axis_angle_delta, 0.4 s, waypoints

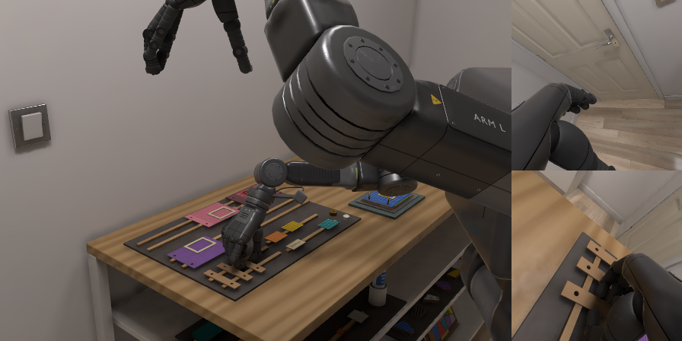R 448 -280 11, 0 0 -100, 58 82 0, 8, tips 17 29 106, 18 60 107, 6 43 73, -10 40 65, -21 39 59. L 468 82 530, 0 0 -100, -100 0 0, 96, tips 15 12 123, 21 -106 124, 4 -106 125, -13 -107 122, -28 -104 102. Base. Camera 331 787 646, 8 -93 -35, -100 -9 0

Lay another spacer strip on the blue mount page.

right position: 0.0 0.1 0.3; gripper: 0.4; thumb: 0.0 0.2 -0.1; index: 0.0 -0.4 -0.1; middle: 0.0 0.0 -0.5; ring: 0.0 0.0 -0.4; little: 0.0 0.0 -0.4
left position: 0.0 0.0 0.0; rotation: -0.23 -0.97 0.01 0.1
base: 0.0 0.0 0.0
